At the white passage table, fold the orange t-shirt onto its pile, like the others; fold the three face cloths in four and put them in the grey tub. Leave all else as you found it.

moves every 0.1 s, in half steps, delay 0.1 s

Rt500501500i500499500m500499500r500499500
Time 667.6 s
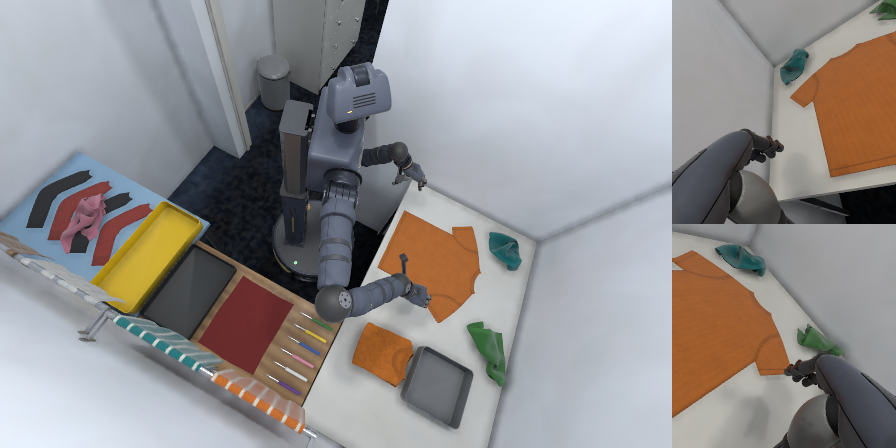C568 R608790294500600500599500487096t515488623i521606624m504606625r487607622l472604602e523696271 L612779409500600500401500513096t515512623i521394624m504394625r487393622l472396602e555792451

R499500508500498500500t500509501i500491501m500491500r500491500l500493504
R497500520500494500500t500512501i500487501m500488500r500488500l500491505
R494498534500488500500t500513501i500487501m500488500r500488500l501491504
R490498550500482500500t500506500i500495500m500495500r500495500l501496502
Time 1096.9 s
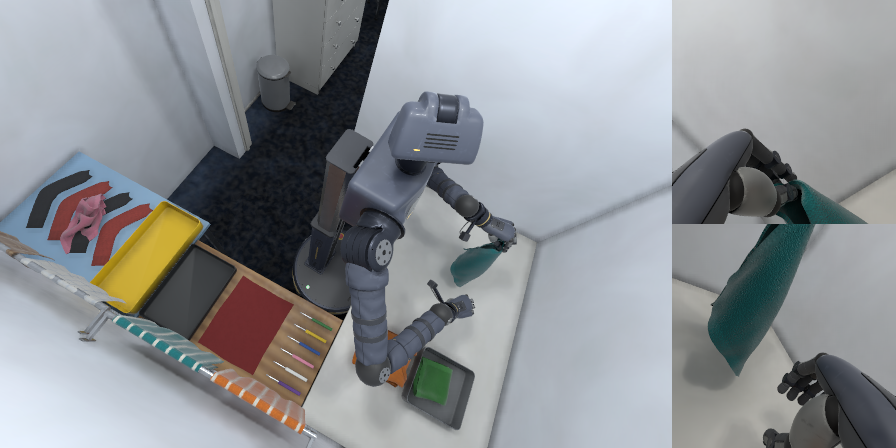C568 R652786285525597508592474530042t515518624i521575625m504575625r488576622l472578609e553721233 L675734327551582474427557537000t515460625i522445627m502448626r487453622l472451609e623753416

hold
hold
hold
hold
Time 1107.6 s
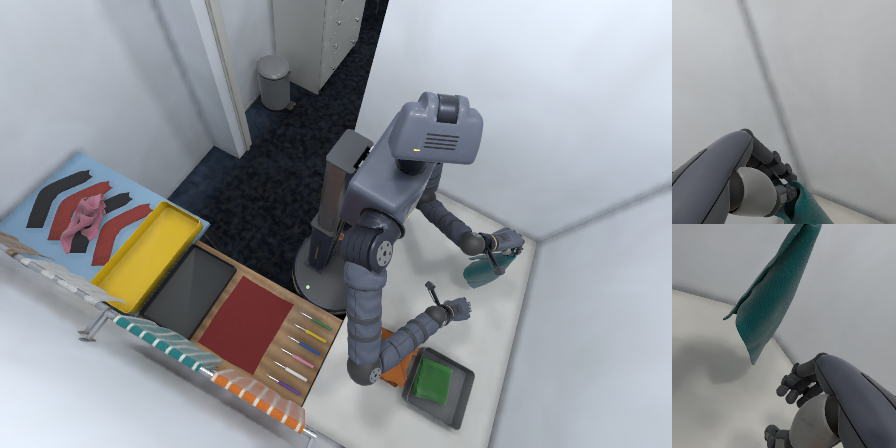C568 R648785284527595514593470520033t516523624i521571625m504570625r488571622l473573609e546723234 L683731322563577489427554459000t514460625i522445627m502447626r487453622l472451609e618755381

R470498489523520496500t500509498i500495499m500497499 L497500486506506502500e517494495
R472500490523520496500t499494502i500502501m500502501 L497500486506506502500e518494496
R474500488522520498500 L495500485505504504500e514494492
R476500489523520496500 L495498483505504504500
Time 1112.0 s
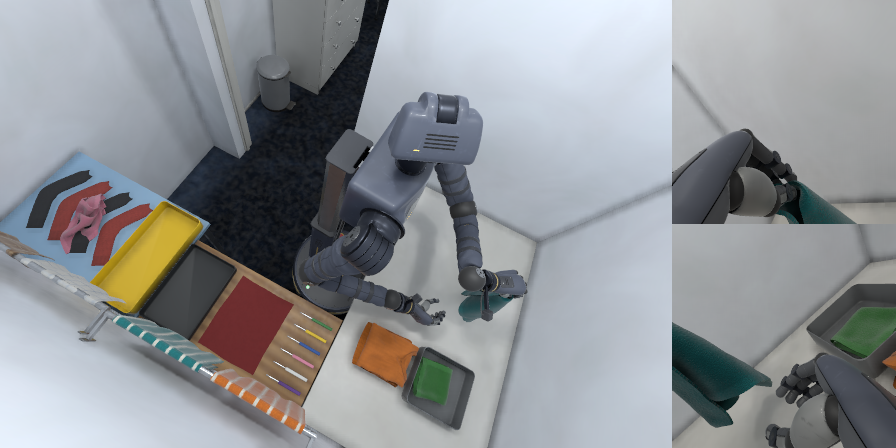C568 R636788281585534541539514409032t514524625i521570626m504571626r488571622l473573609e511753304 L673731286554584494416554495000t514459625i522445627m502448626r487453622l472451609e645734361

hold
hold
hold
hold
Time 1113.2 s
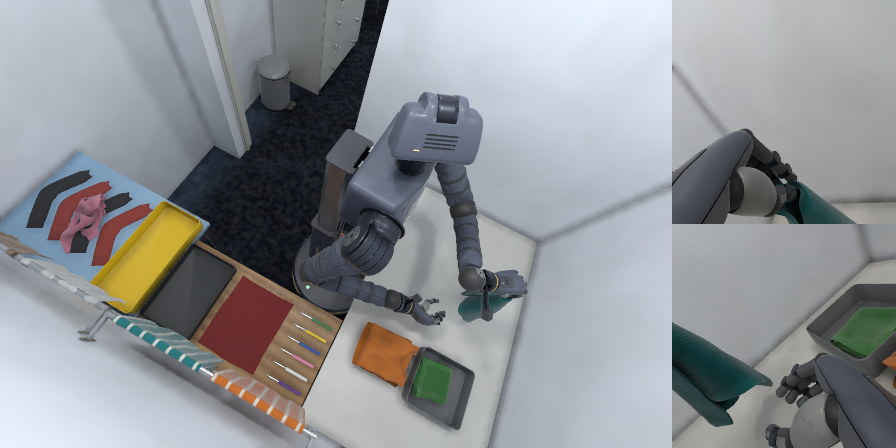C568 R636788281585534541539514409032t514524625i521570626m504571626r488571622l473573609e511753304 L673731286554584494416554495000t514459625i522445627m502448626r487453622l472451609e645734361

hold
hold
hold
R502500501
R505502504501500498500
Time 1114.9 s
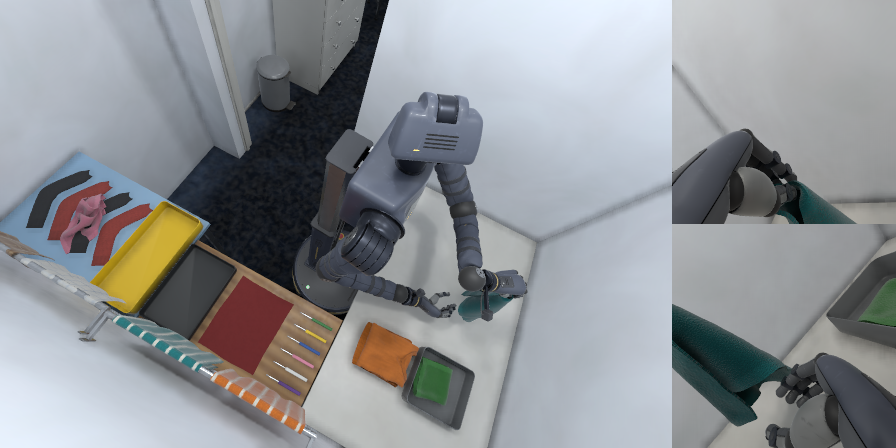C568 R652794289590516540539512409032t514524625i521570626m504571626r488571622l473573609e526757308 L673731286554584494416554495000t514459625i522445627m502448626r487453622l472451609e645734361

R529510515501502496500
R529508515501500496500
R529508515500500496500
R529506513500500496500
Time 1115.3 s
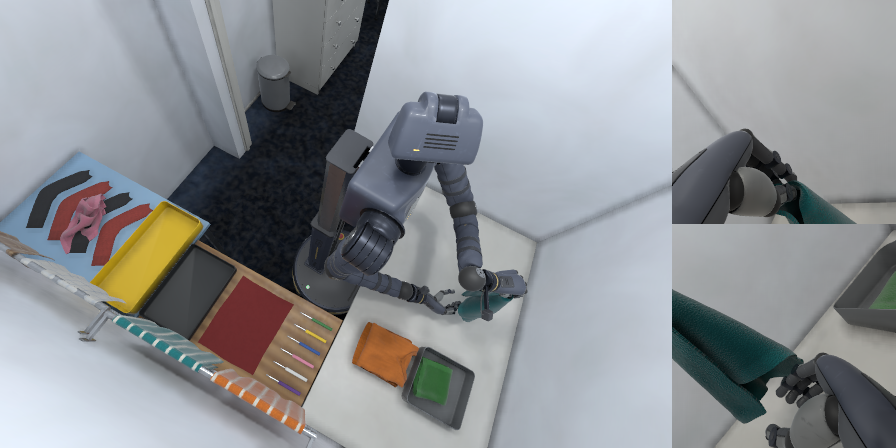C568 R658796292591512540539511409032t514524625i521570626m504571626r488571622l473573609e533758310 L673731286554584494416554495000t514459625i522445627m502448626r487453622l472451609e645734361

R529502513501500496500e530500498
R530496511e527500497
R528490510e523500500
R524486509e518500504
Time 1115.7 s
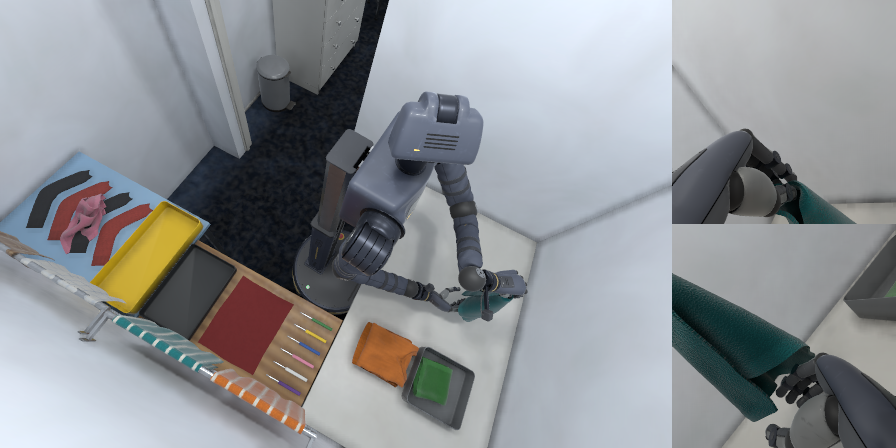C568 R665796295591510540539511408032t514524625i521570626m504571626r488571622l473573609e540758310 L673731286554584494416554495000t514459625i522445627m502448626r487453622l472451609e645734361

R519486507e512500507
R513486505e507500505
R508488503e504498501
R504492501e502498501
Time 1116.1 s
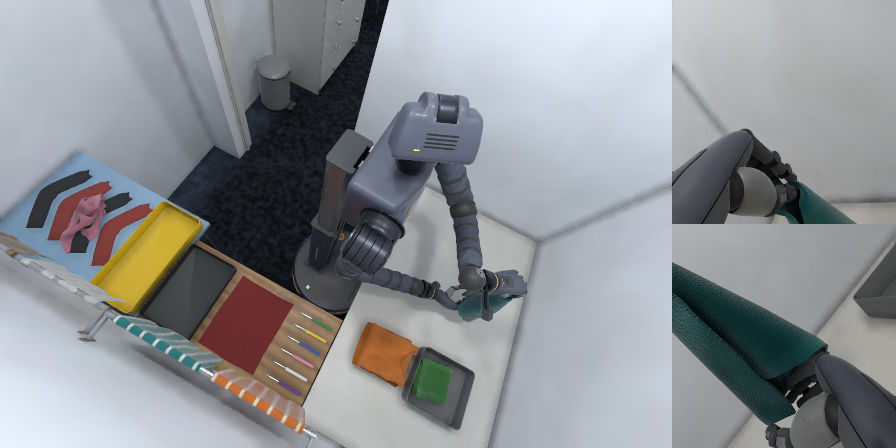C568 R669793296591510540539511408032t514524625i521570626m504571626r488571622l473573609e543758311 L673731286554584494416554495000t514459625i522445627m502448626r487453622l472451609e645734361

hold
hold
hold
hold
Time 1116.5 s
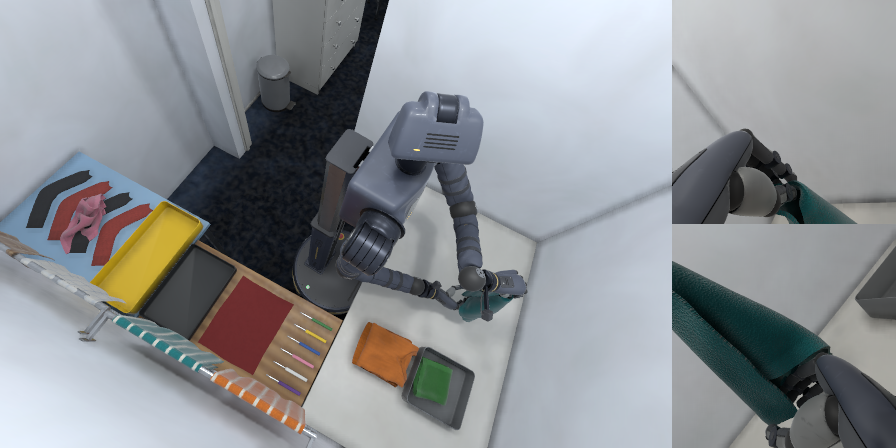C568 R669792296591510540539511408032t514524625i521570626m504571626r488571622l473573609e543758311 L673731286554584494416554495000t514459625i522445627m502448626r487453622l472451609e644734361

hold
hold
hold
hold
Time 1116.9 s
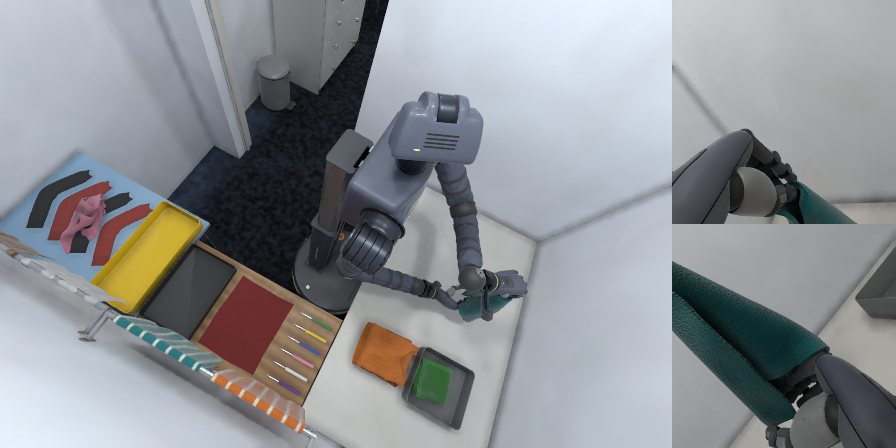C568 R669792296591510540539511408032t514524625i521570626m504571626r488571622l473573609e543758311 L673731286554584494416554495000t514459625i522445627m502448626r487453622l472451609e644734361

hold
hold
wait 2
R500500500
hold
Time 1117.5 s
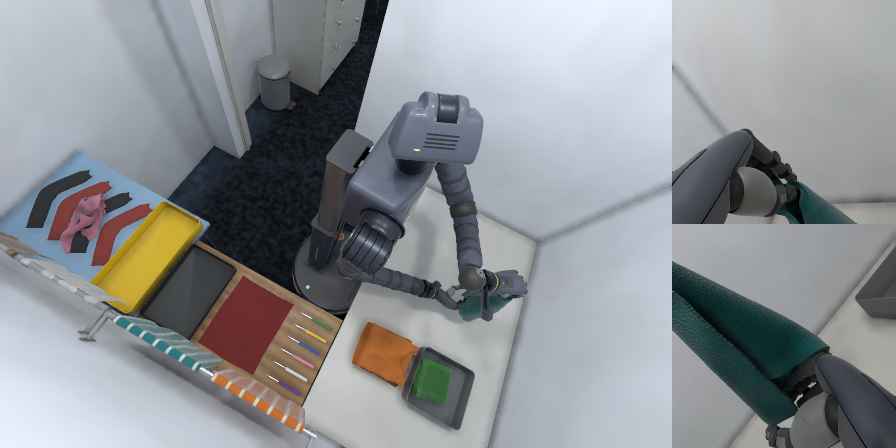C568 R669792296591510540539511408032t514524625i521570626m504571626r488571622l473573609e543758311 L673731286554584494416554495000t514459625i522445627m502448626r487453622l472451609e644734361

Rt501505500i500496500m500496500r500497500l500497500
Rt501507500i500494500m500494500r500495500l500495500
Ri500494500m500494500r500495500l500495500
Rt500506500i500494500m500494500r500495500l500495500
Rt500505500i500494500m500494500r500495500l500495500
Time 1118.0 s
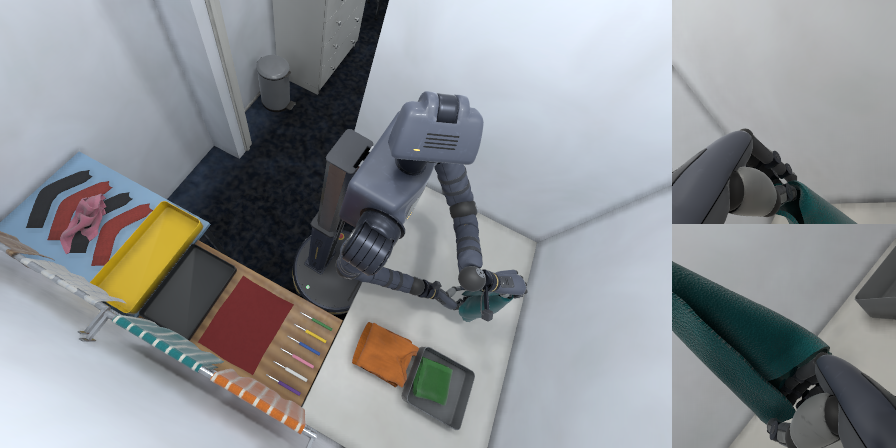C568 R669792296591510540539511408019t515530625i521564626m504564626r488566622l473568609e543758311 L673731286554584494416554495000t514459625i522445627m502448626r487453622l472451609e644734361

Rt500505500i500494500m500494500r500495500l500495500
Rt500505500i500494500m500494500r500495500l500495500
Rt500506500i500494500m500494500r500495500l500495500
Rt499506500i500493500m500494500r500495500l500495500
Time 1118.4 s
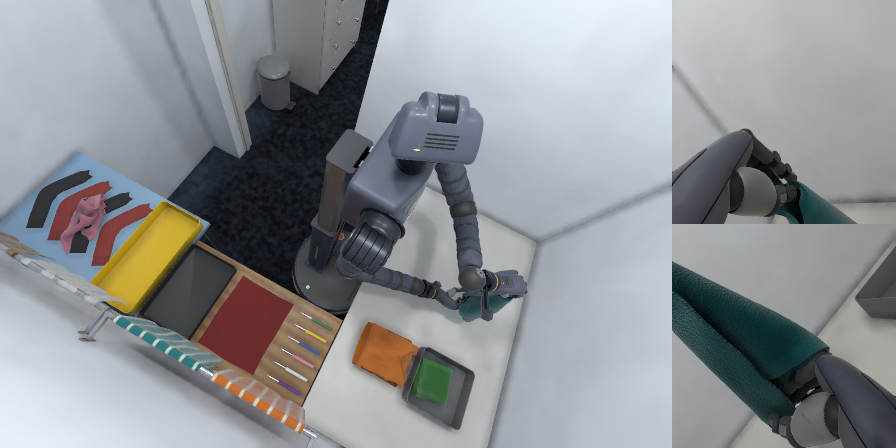C568 R669792296591510540539511408005t515536625i521556626m504557626r488560622l473562609e543758311 L673731286554584494416554495000t514459625i522445627m502448626r487453622l472451609e644734361

Rt500506499i500493499m500494499r500495500l500495500
Rt500508499i500492498m500494499r500495500l500495500
Rt500507499i500495498m500498499r500493500l500493500
Rt502520492i498487495m500495497r500493500l500493500
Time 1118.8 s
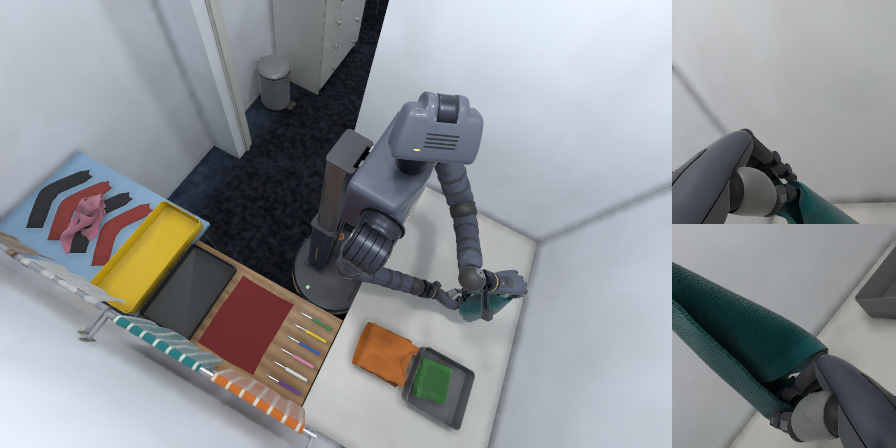C568 R669792296591510540539511408000t515538626i522553626m504551626r488553622l472555609e543758311 L673731286554584494416554495000t514459625i522445627m502448626r487453622l472451609e644734361

Rt504538481i497478490m501490494
Rt507549468i496471485m501486492
Rt507548469
hold
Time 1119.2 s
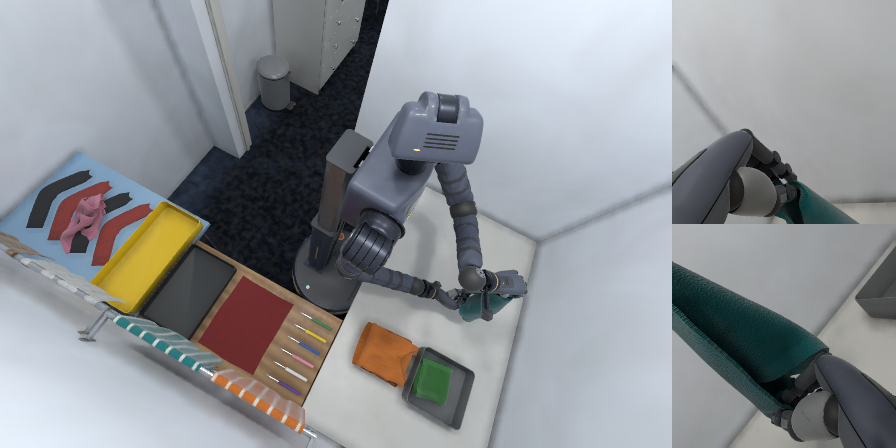C568 R669792296591510540539511408000t515541625i521551626m506550625r488547622l473549609e543758311 L673731286554584494416554495000t514459625i522445627m502448626r487453622l472451609e644734361

Rt507546470
hold
hold
hold
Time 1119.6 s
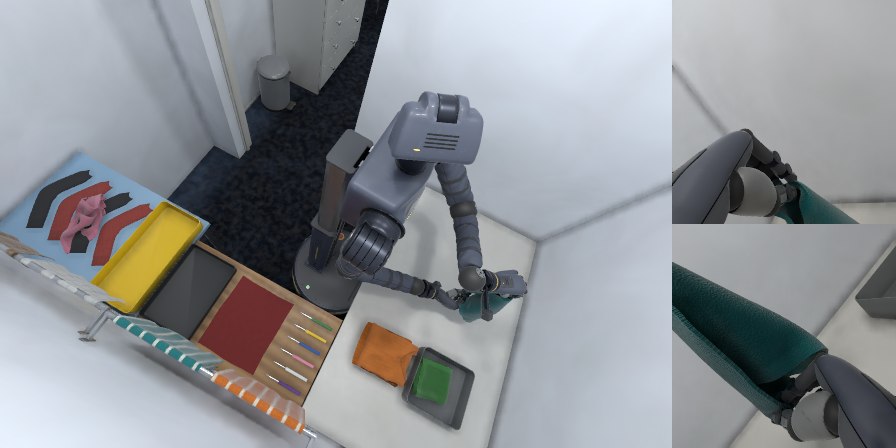C568 R669792296591510540539511408000t515541625i522551626m506550625r488547622l473549609e543758311 L673731286554584494416554495000t514459625i522445627m502448626r487453622l472451609e644734361

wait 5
R496498500497498501500 L500500504
R494496500492496504500 L503500510497500501500e512496507
R488492498487494506500e483502489 L505500515496498500500e514498514
R484488496483494505500e475502482 L506498517494498500500
R479484494481492506500e469500484 L507500522493498502500
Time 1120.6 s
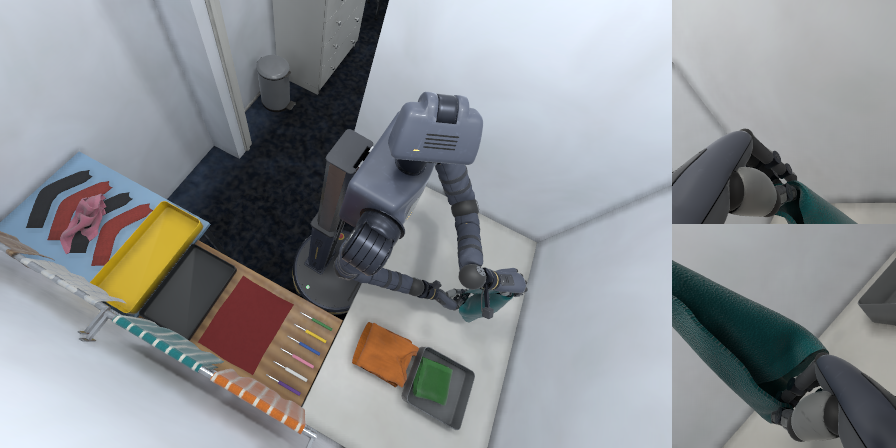C568 R668791296590515542541507409000t515541625i522551626m506550625r488547622l473549609e541758310 L673731288554584492416554494000t514459625i522445627m502448626r487453622l472451609e646733363

R476480491479488509500 L507500526492498504500
R474474490478488509500 L504502529490498503500
R472474490478488509500 L506504530491498501500
R474472488478488509500 L506502530491498501500
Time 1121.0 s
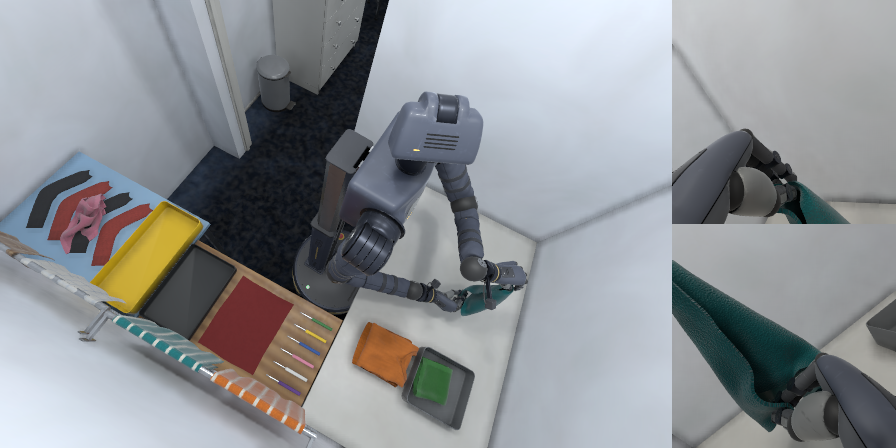C568 R662787295585527545548495412000t515541625i522551626m506550625r488547622l473549609e534758307 L675731293553584488415552489000t514459625i522445627m502448626r487453622l472451609e647736368

R475472487478490509500 L505502527490498503500
R475472487478490507500 L501502526493498502500
R476470485478488507500 L501504526493498502500
R474468484478488509500 L499506525493498502500
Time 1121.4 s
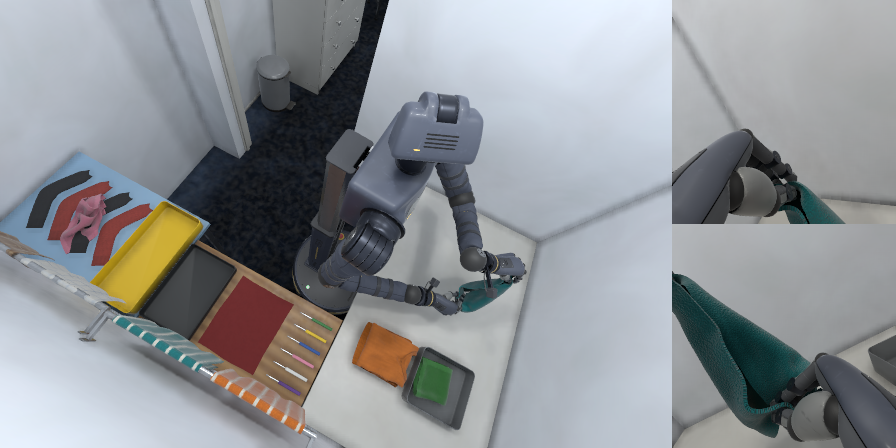C568 R656782292579540546556484418000t515541625i522551626m506550625r488547622l473549609e527758302 L676732299552584483415550485000t514459625i522445627m502448626r487453622l472451609e647739374

R475466482478488509500 L498508527493498502500e502508530
R475464480478488509500 L495508530493498502500e501508532
R475464480478488507500 L495508530493498502500e498510533
R475464480478488507500 L493510530491498501500e493514531
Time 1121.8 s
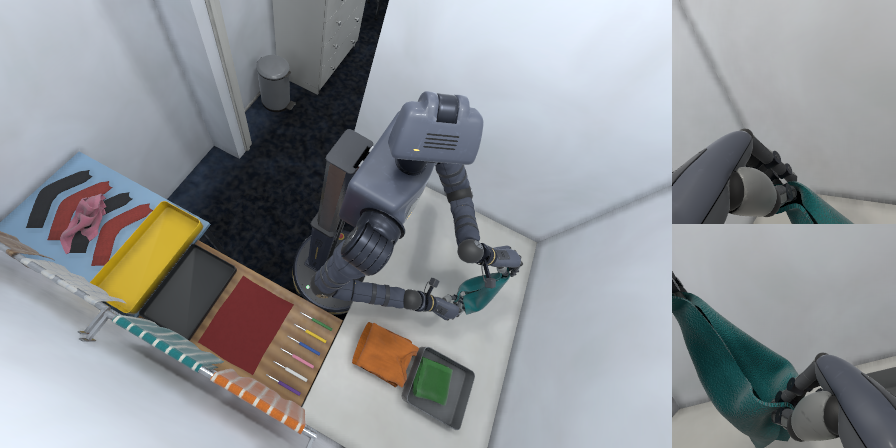C568 R650775288572553545564475428000t515542624i522551626m506550625r488547622l473549609e521756293 L675733305551583479414548481000t514459625i522445627m502448626r487453622l472451609e647741381

R475462482478488509500 L490510528493500502500e480522531
R476462485478490509500 L488510526492500504500e466528528
R480464486478490509500t507545471 L488512526493498502500e461530526
R483466489478488509500 L488512526493498502500e463526525
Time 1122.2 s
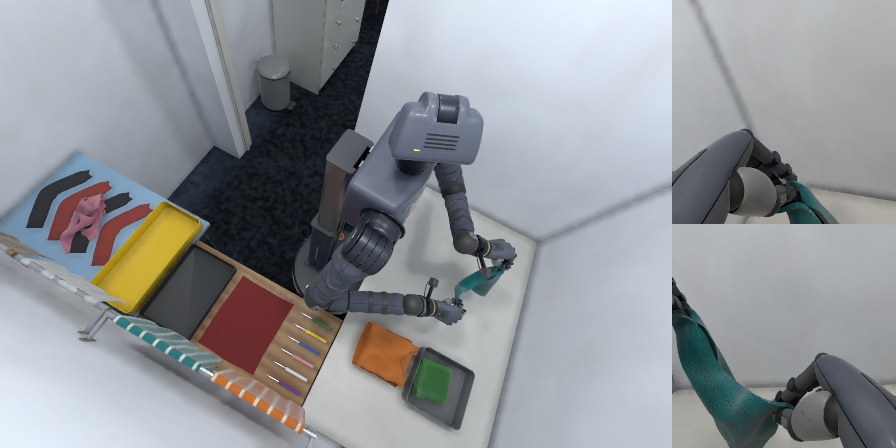C568 R645767284564565541572467438000t515542624i522551626m506550625r488547622l473549609e516753282 L673736311550583474414545478000t514459625i522445627m502448626r487453622l472451609e643745388

R484468492478488509500 L487512523493498502500e468522524
R486470493476488508500 L486514520493498502500e461522524
R486472493478488509500 L486516520493498502500e452524525
R486470493478488509500 L482516521493498502500e450522526
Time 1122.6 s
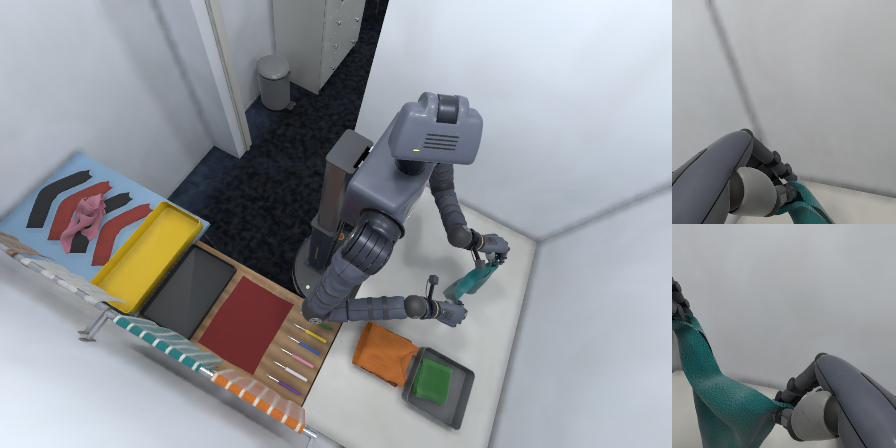C568 R640760281557575533579462451000t515542624i522551626m506550625r488547622l473549609e515749272 L670739316549582471414543474000t514459625i522445627m502448626r487453622l472451609e634751393

R487470495478488509500 L479518522494498500500e459516530
R489470496478488509500 L479520522494498500500e458516532
R489470496478488509500 L479522522493498502500e450516533
R489470496478488509500 L476524523493498502500e456512533
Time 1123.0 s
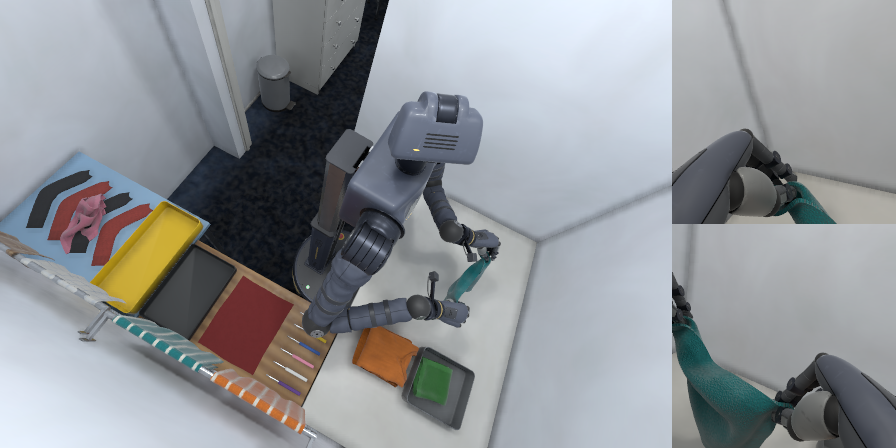C568 R637754279549584524585461465000t515542624i522551626m506550625r488547622l473549609e516744262 L666743321550580467414541471000t514459625i522445627m502448626r487453622l472451609e624755400

R490472498478488509500 L476522523493498502500
R492474499480490508500 L478522520493498502500
R494476500483492506500 L481520516
R494484500487492506500 L485514512497500501500
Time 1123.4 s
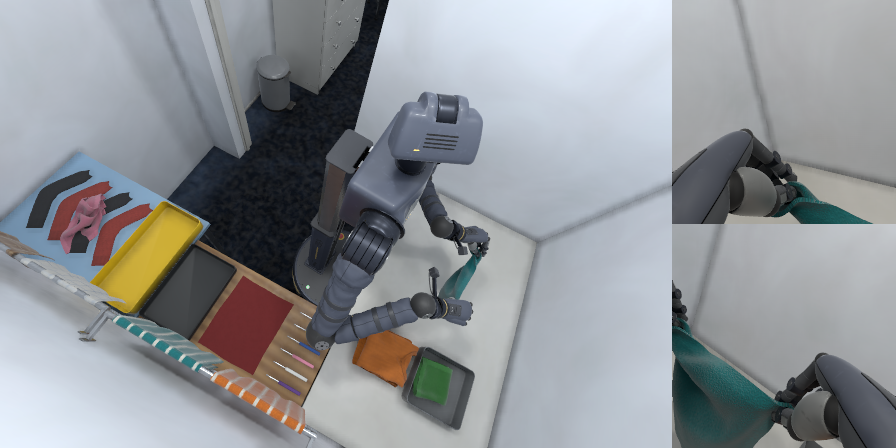C568 R635748278542590513590461479000t515542624i522551626m506550625r488547622l473549609e520740254 L661748325549579463414538468000t514459625i522445627m502448626r487453622l472451609e617756407

R496488499492494504500 L488510508497500501500
R498494499496498500500
hold
hold
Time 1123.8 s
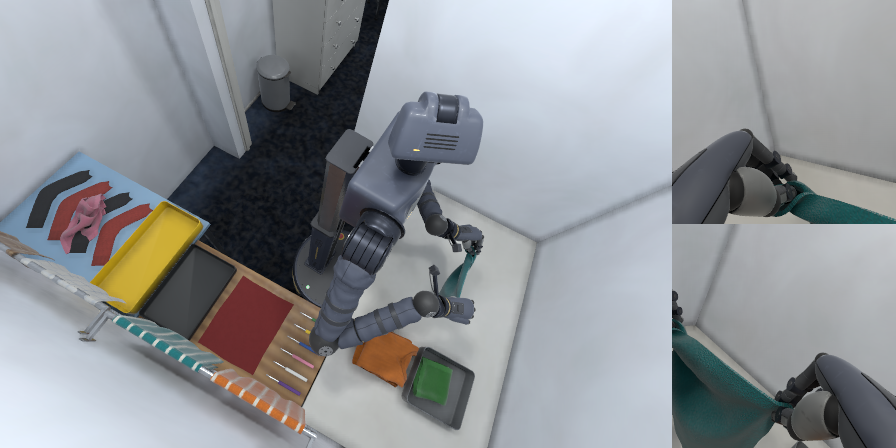C568 R634746278539592508591462485000t515542624i522551626m506550625r488547622l473549609e522738251 L658750327549579462413537467000t514459625i522445627m502448626r487453622l472451609e614756410

hold
hold
hold
hold
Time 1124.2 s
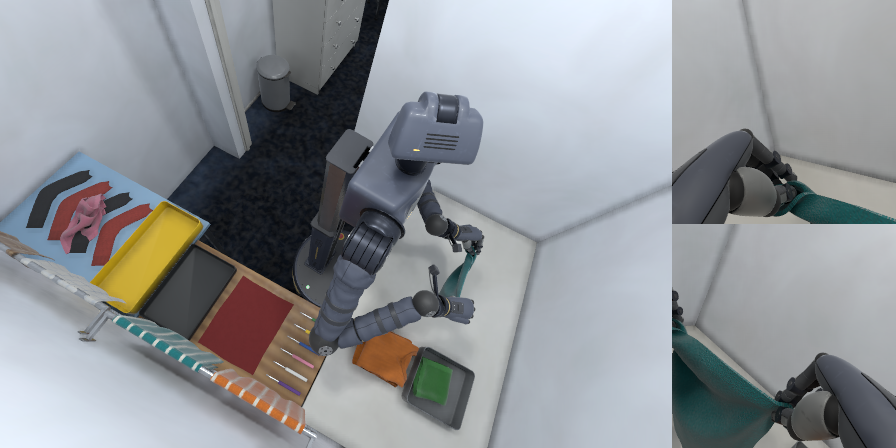C568 R634746278539592508591462485000t515542624i522551626m506550625r488547622l473549609e521738251 L658750327549579462413537467000t514459625i522445627m502448626r487453622l472451609e614756410

hold
hold
hold
hold
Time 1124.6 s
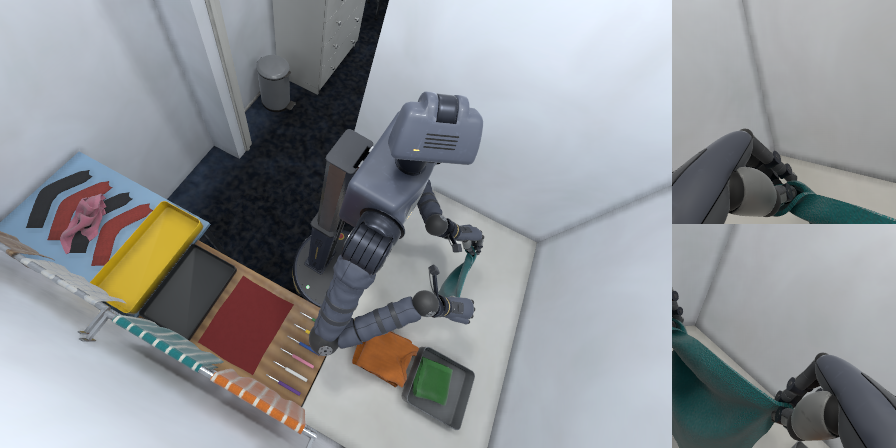C568 R634746278539592508591462485000t515542624i522551626m506550625r488547622l473549609e521738251 L658750327549579462413537467000t514459625i522445627m502448626r487453622l472451609e614756410

hold
hold
hold
hold
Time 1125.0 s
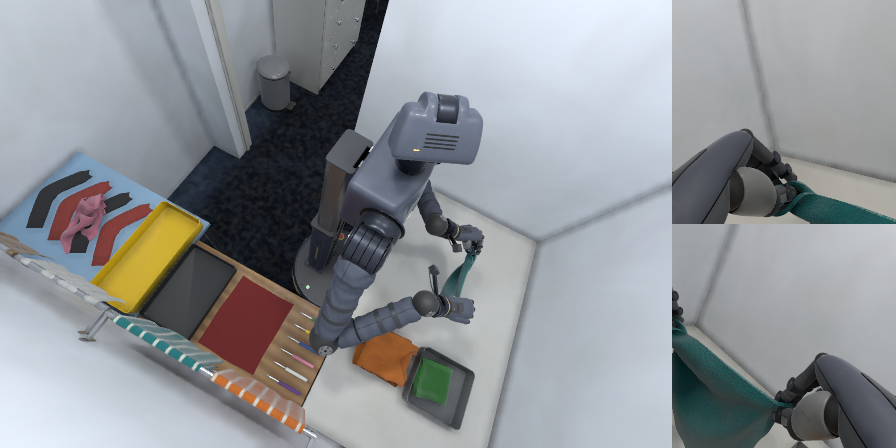C568 R634746278539592508591462485000t515542624i522551626m506550625r488547622l473549609e521738251 L658750327549579462413537467000t514459625i522445627m502448626r487453622l472451609e614756410

hold
hold
hold
hold
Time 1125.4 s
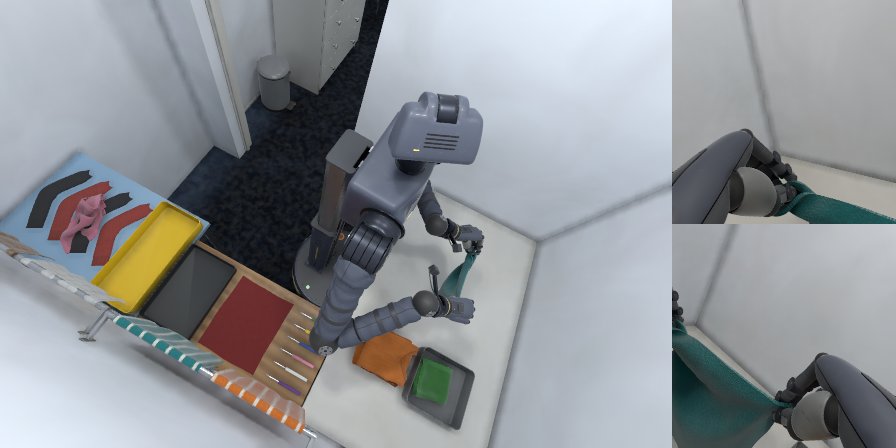C568 R634746278539592508591462485000t515542624i522551626m506550625r488547622l473549609e521738251 L658750327549579462413537467000t514459625i522445627m502448626r487453622l472451609e614756410

hold
hold
hold
hold
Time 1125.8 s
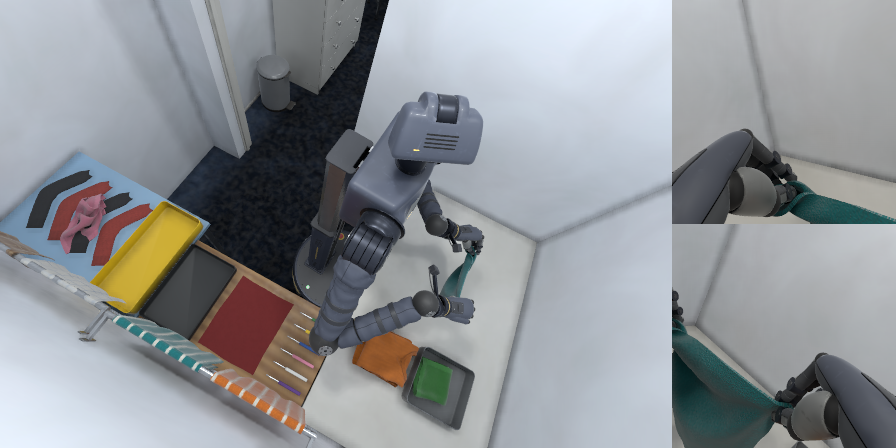C568 R634746278539592508591462485000t515542624i522551626m506550625r488547622l473549609e521738251 L658750327549579462413537467000t514459625i522445627m502448626r487453622l472451609e614756410

hold
hold
hold
hold
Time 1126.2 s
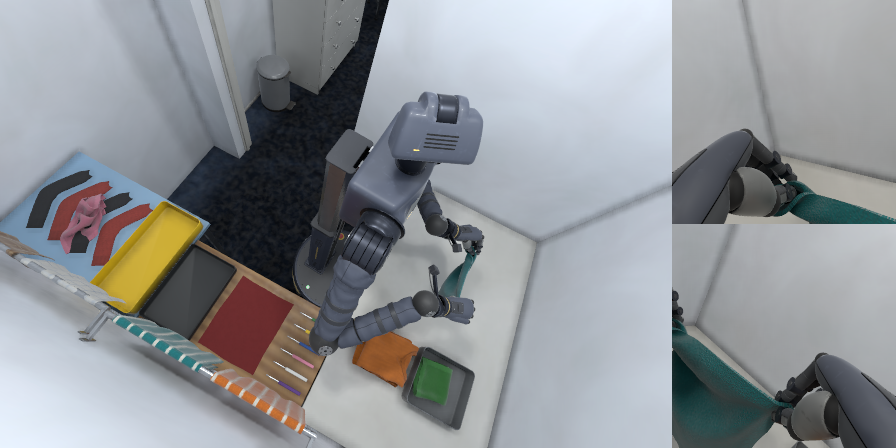C568 R634746278539592508591462485000t515542624i522551626m506550625r488547622l473549609e521738251 L658750327549579462413537467000t514459625i522445627m502448626r487453622l472451609e614756410

hold
hold
R508500496499500502500 L508500496
R516502491 L516502491497498501500
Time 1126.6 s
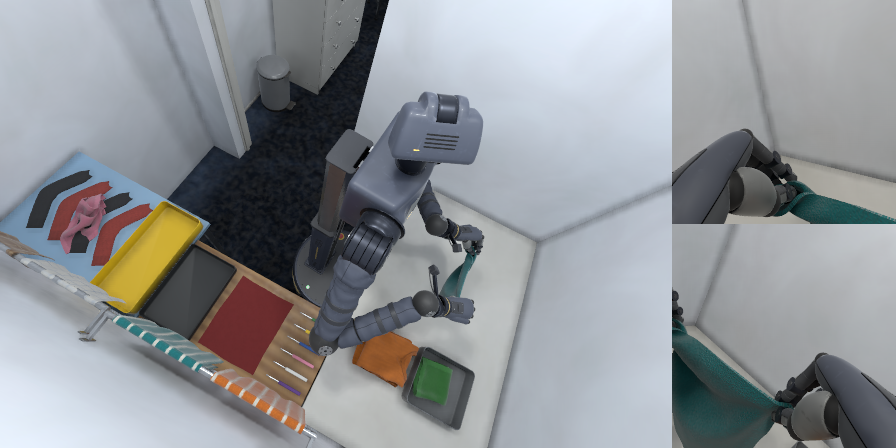C568 R634746278539592508591462485000t515542624i522551626m506550625r488547622l473549609e521738251 L658750327549579462413537467000t514459625i522445627m502448626r487453622l472451609e614756410

R528504487499500502500 L526504486497498503500
R537506482499500502500 L536506483499498504500
R542508477499502504500 L544508480499498504500e525496479
R548510475499502504500 L548508475499496504500e526496476
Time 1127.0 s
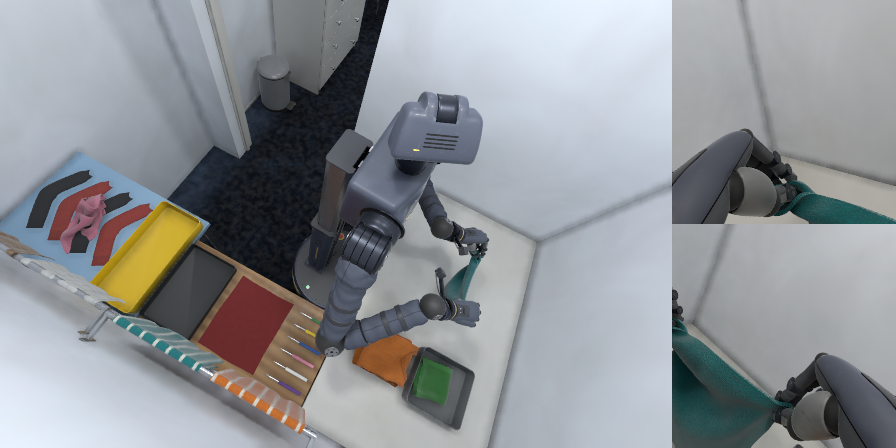C568 R639747275538592508592464485000t515542624i522551626m506550625r488547622l473549609e527739250 L664751325548579462413536465000t514459625i522445627m502448626r487453622l472451609e616756408

R550510476499502504500 L550510476498496506500e520496473
R548512475499502504500 L548512475498496506500e518496475
R548514475499502504500 L547514477496496505500e520496475
R548516475499502504500 L547516477496496505500
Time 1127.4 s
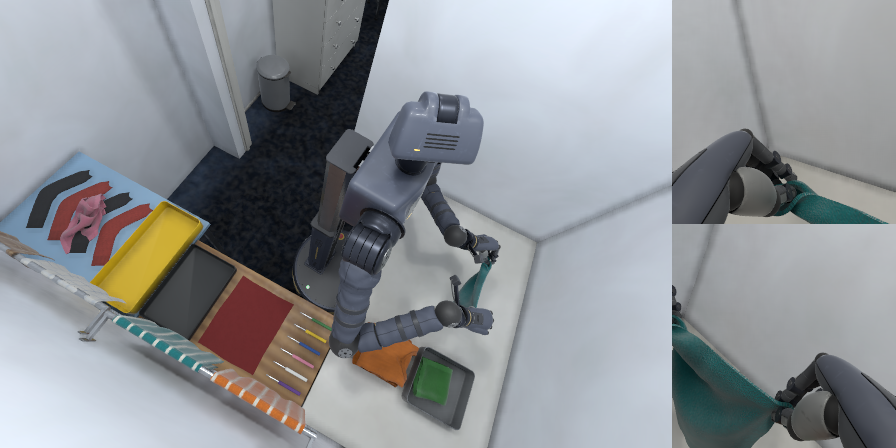C568 R650749270535594507593467484000t515542624i522551626m506550625r488547622l473549609e538740249 L675753319546580462413532462000t514459625i522445627m502448626r487453622l472451609e622755402

R545520476499504504500 L545520476497496508500
R542524477498504506500 L542522477497494508500
R539532480497504508500 L539528480495494507500e526490482
R532538484497504508500 L533536485495492509500e533486491
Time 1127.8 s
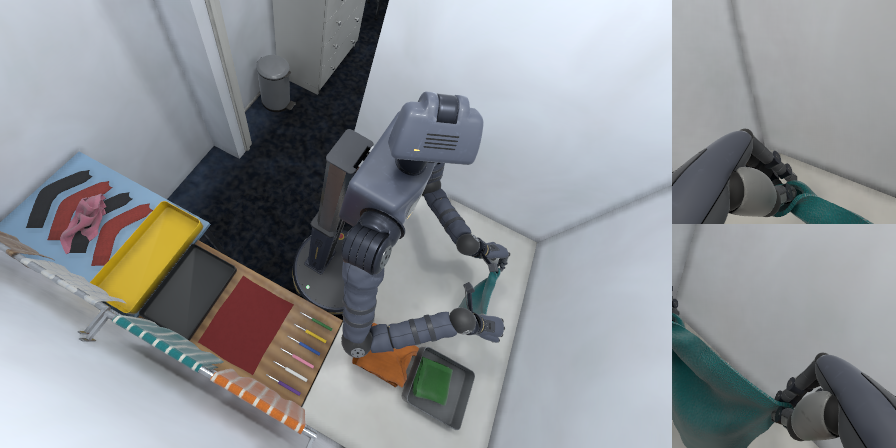C568 R660754264531595505594470482000t515542624i522551626m506550625r488547622l473549609e547740250 L685758314543582462413527458000t514459625i522445627m502448626r487453622l472451609e625755395

R515546493499504504500 L517542494497490509500e515494493
R499550502497504501500 L497546501495490509500
R483550506496504500500 L480546508495490507500
R472546511496504499500 L472542513496492505500
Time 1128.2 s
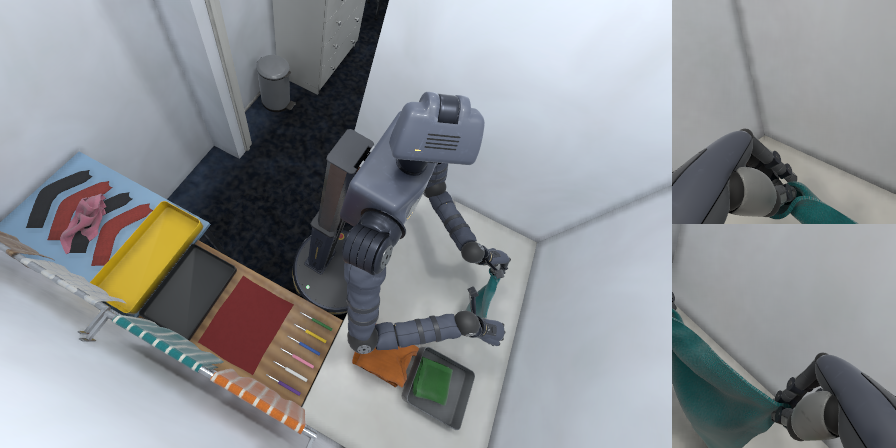C568 R664764262528596503594474479000t515542624i522551626m506550625r488547622l473549609e550742253 L689767312540583462415519452000t514459625i522445627m502448626r487453622l472451609e628753394

R468544516499504497500 L468542516496492505500
R468542518499502497500 L468542516498492506500
R468542516498502499500 L468540516499494504500
R467544515498502499500 L467538515499494504500e479506518
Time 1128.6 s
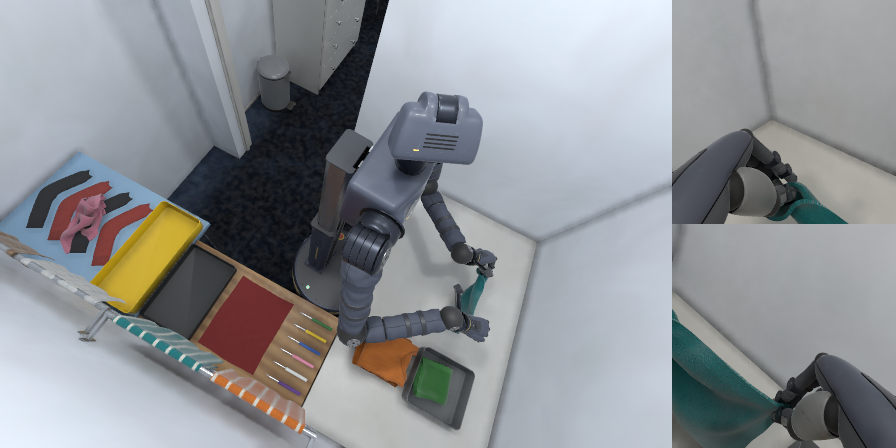C568 R658774265529596501593472477000t515542624i522551626m506550625r488547622l473549609e542746258 L682777315539584462417515446000t513459625i522445627m502448626r487453622l472451609e621756396

R466542517499502497500 L467536515497494503500
R466540517498502499500 L466536517496494505500
R466540517498502499500 L466538517498494506500
R466542517496504499500 L467536515499492504500
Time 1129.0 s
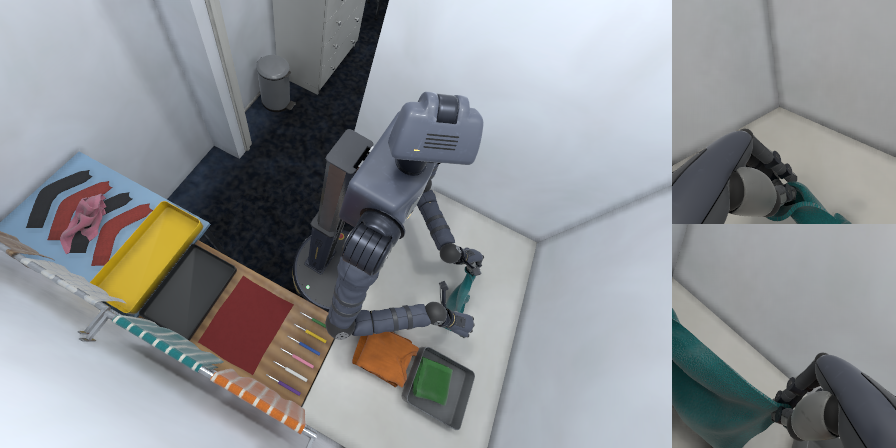C568 R650783269530595499593471476000t515542624i522551626m506550625r488547622l473549609e533749263 L675785318539584462419511442000t513459625i522445627m502448626r487453622l472451609e615757400

R466542517 L468536516499494504500
R466542517499502497500 L468538516497496503500
R464542517497502497500e464504529 L468536516497496503500
R463542518496502499500 L468534516499496504500
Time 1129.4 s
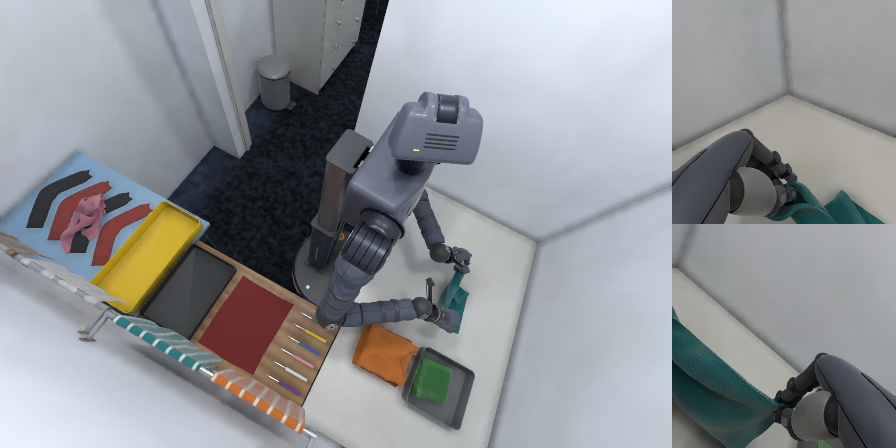C568 R643793272532595497592469475000t515542624i522551626m506550625r488547622l473549609e525751270 L668794322538584462422508438000t513459625i522445627m502448626r487453622l472451609e609758402

R465540519496502499500 L468534516499496504500
R466538517 L466534517497496503500e484500515
R464538517499502497500 L466532517497496503500
R461540518497504497500 L468534518499496504500
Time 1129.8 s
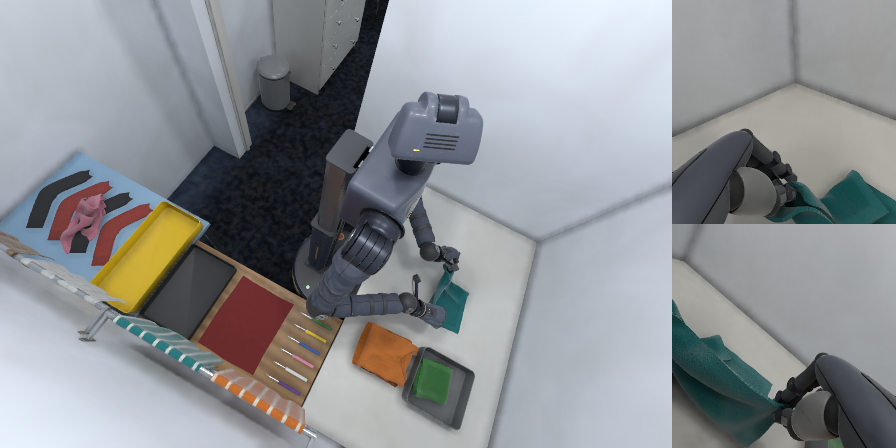C568 R635802276533594494591467475000t515542624i522551626m506550625r488547622l473549609e518752278 L660801325537585462423505436000t513459625i522445627m502448626r487453622l472451609e604758405

R461540520 L467532515499496504500
R463538518496502499500 L467530515
R462536516496502499500 L467530515497498501500
R461536518498502499500 L467530515497496503500
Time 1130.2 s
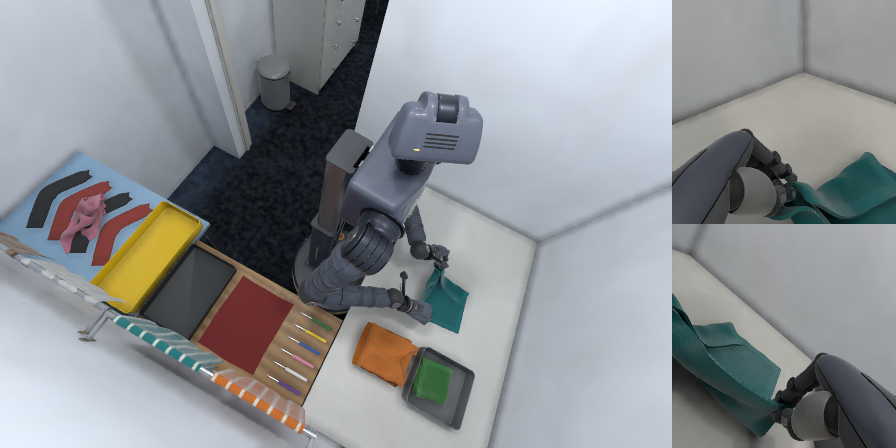C568 R626810280534594492590465474000t515542624i522551626m506550625r488547622l473549609e511752289 L653808329537585462425503434000t513459625i522445627m502448626r487453622l472451609e599758408

R466532517498502499500 L471526515
R471528515498502499500 L474522512499498502500
R477522511498502499500 L481518510499498502500
R485514507 L486512508499498502500
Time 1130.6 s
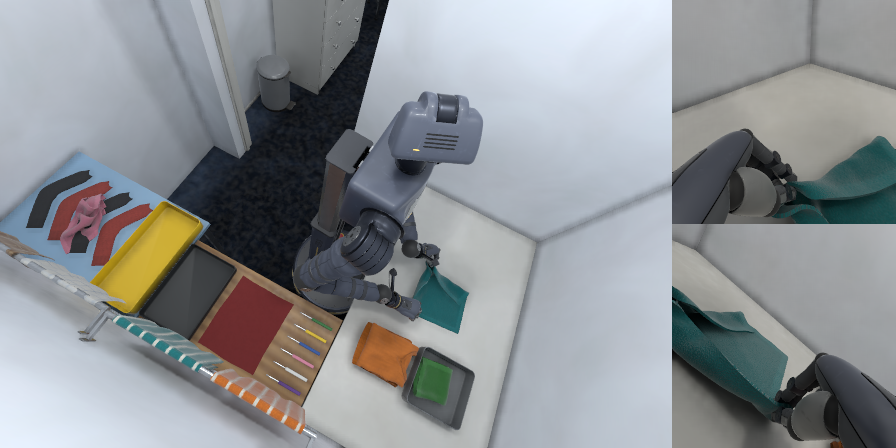C568 R619817283535593490589464473000t515542624i522551626m506550625r488547622l473549609e506751300 L646814332536585461426501432000t513459625i522445627m502448626r487453622l472451609e595758410

R492508504
R497502501 L498500499
hold
L500500500
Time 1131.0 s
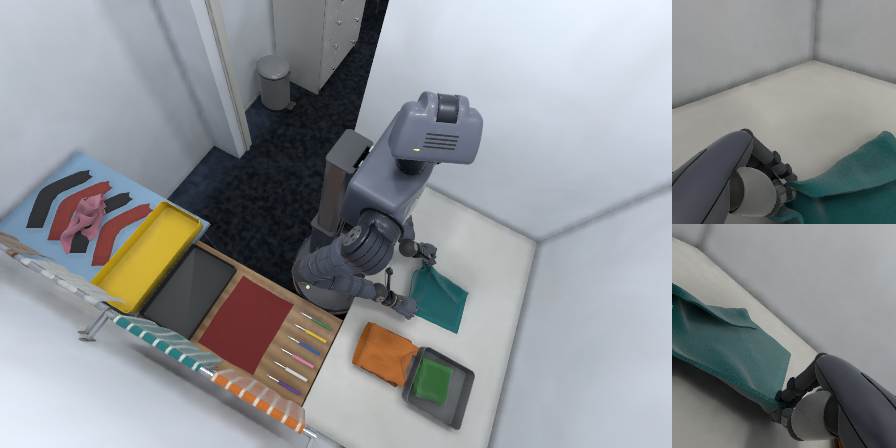C568 R616820284535593489589463473000t515542624i522551626m506550625r488547622l473549609e506751304 L644816333536585461427500432000t513459625i522445627m502448626r487453622l472451609e594758411

hold
hold
R502498501
R503498499
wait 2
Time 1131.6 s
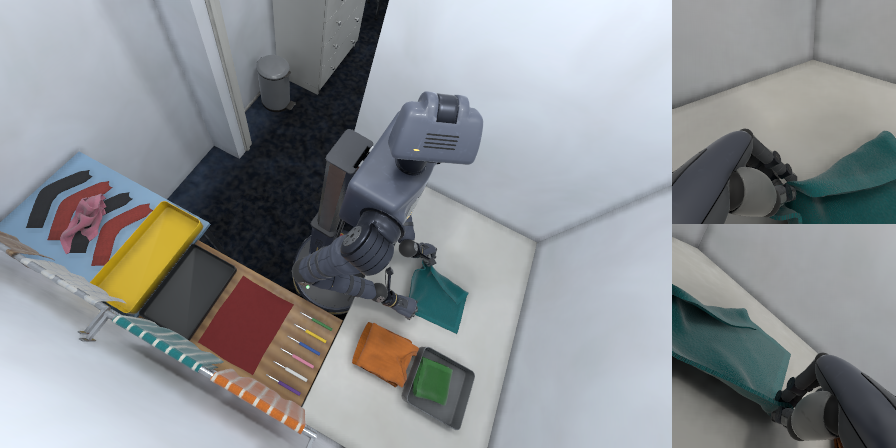C568 R617819284535593489589463473000t515542624i522551626m506550625r488547622l473549609e506751303 L644816333536585461427500432000t513459625i522445627m502448626r487453622l472451609e594758411

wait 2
L503500503t508458475i497526487m503512493r500498500l500498501
L504502506t504482490i498508495m502499497r500491500l498489502e510500508
L504502508t502512499i499487499m501485499r498473502l499477501
L504502508t502524500i500480499m501483499r499471501l500475499
